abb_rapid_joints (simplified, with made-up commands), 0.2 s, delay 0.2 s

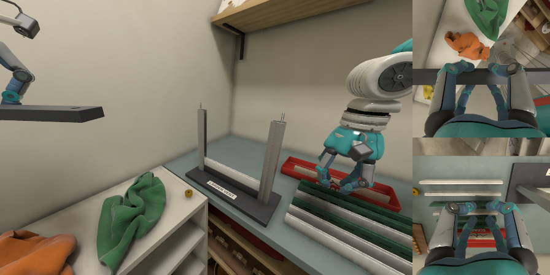R joints 98 80 -123 124 88 -50 66, 355 -354 161, 1 1 -100, 99 -15 0, 28, tips 0 -21 123, 21 0 123, 0 21 123, -20 0 123. L joints 86 65 -64 119 -77 94 9, 383 217 338, 0 -1 -100, 44 -90 1, 37, tips 0 25 122, 25 0 122, 0 -25 122, -24 0 122. Torso joints 511. Base. Head -12 21. Camera 168 -19 364, 91 -19 -36, -20 -98 0
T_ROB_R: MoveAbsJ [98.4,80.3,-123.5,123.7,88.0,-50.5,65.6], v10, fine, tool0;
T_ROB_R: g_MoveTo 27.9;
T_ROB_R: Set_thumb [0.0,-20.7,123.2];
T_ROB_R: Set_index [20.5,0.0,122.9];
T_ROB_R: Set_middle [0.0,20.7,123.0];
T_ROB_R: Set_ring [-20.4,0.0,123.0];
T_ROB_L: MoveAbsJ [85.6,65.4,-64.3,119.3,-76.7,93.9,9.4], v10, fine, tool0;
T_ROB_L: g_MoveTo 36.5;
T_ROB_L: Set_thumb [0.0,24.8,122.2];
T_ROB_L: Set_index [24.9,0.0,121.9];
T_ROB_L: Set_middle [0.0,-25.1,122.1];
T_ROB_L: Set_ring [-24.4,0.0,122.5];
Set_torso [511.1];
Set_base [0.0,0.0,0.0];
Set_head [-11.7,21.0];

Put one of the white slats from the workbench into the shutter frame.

T_ROB_R: MoveAbsJ [82.3,80.2,-122.4,127.3,67.0,-45.4,78.0], v400, fine, tool0;
T_ROB_R: Set_index [20.8,0.0,123.1];
T_ROB_R: Set_middle [0.0,20.0,122.8];
T_ROB_R: Set_ring [-19.9,0.0,123.0];
T_ROB_L: MoveAbsJ [85.6,65.3,-64.3,119.3,-76.8,93.9,9.4], v10, fine, tool0;
T_ROB_L: g_MoveTo 21.7;
T_ROB_L: Set_thumb [-1.0,3.8,112.1];
T_ROB_L: Set_index [1.9,7.0,109.9];
T_ROB_L: Set_middle [-7.0,-1.1,110.1];
T_ROB_L: Set_ring [5.6,7.0,105.5];
Set_torso [511.9];
